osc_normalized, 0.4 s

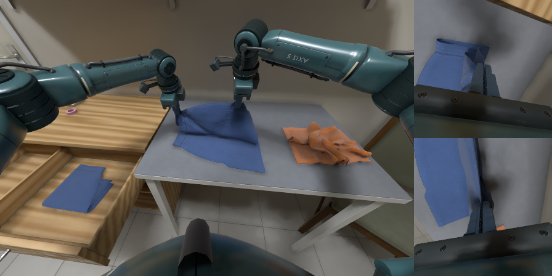R 573 -136 361, 33 -6 -94, 93 -14 33, 3. L 640 90 296, 33 -5 -94, 93 -15 33, 3. Base. Head -3 41. Camera 113 -4 608, 75 -4 -66, -5 -100 0

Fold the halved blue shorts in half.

[0.298, -0.044, 0.138, -0.033, -0.180, 0.001, 0.95, 0.199, -0.022, 0.074, -0.035, -0.180, -0.015, 0.99, 0.000, 0.000, 0.000, 0.000, 0.000]
